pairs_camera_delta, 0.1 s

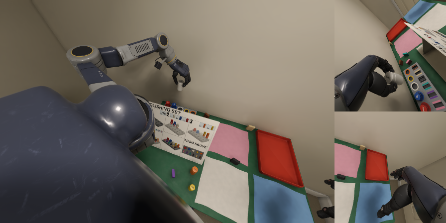R 485 262 337, 0 61 79, 79 -49 38, 96, tips 15 -12 123, 21 106 124, 4 106 125, -13 107 122, -28 104 102. L 78 -164 652, 5 50 86, -94 -26 20, 27, tips 15 -26 124, 24 -67 125, 6 -67 125, -10 -43 56, -22 -42 51. Base. Head 52 52. Camera 737, 0 -61 -79

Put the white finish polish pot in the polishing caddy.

R: position x=-1 y=+0 z=-1 rotation rx=+0.1 ry=+0.0 rz=+0.0 | L: position x=+3 y=+5 z=+16 rotation rx=+0.4 ry=-1.2 rz=-1.6 grip=-15 thumb thumb_x=+2 thumb_y=-18 thumb_z=-5 index index_x=-2 index_y=+11 index_z=-3 middle middle_x=+0 middle_y=+7 middle_z=-3 ring ring_x=+0 ring_y=+0 ring_z=+0 little little_x=+1 little_y=+0 little_z=+0 | base forward=+0 left=+0 turn_left=+0.0
